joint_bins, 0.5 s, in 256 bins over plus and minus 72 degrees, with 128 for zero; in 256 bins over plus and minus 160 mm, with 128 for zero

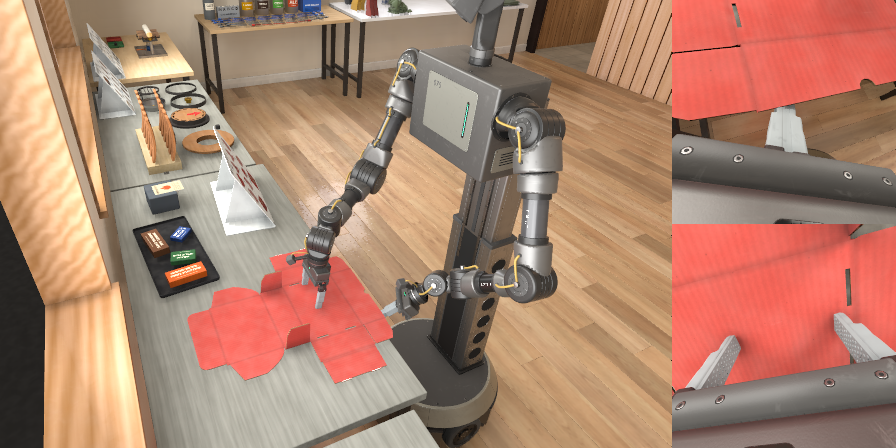R joints 25 -5 -32 57 -15 -74 49, 531 -48 16, 15 -1 -99, -4 -100 0, 110. L joints 10 30 -87 89 34 -30 37, 358 112 -9, 66 -35 -67, -47 -88 0, 0. Torso joints 925. Base. Camera 1019 1047 1125, -38 -73 -57, -90 44 3

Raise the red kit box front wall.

128 128 128 128 128 128 128 255 130 131 130 140 127 119 124 0 128 128 128 128
